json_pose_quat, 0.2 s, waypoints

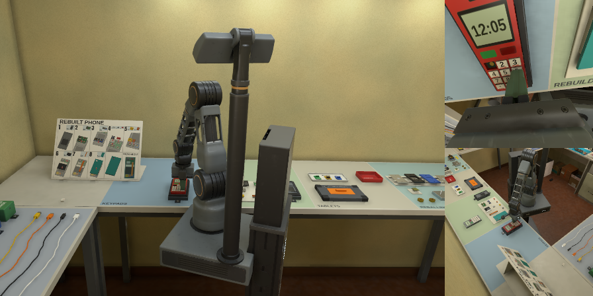R 258 -206 49, 0 0 -100, -95 -31 0, 0. Base. Camera -260 1043 735, 25 -90 -35, -96 -28 4
{"arm": {"position": [0.258, -0.206, 0.049], "rotation": [0.001, -0.810, 0.586, -0.002], "gripper": 0.000}, "base": [0.000, 0.000, 0.000]}

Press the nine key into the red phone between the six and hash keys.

{"arm": {"position": [0.258, -0.205, 0.036], "rotation": [0.001, -0.811, 0.586, -0.001]}}
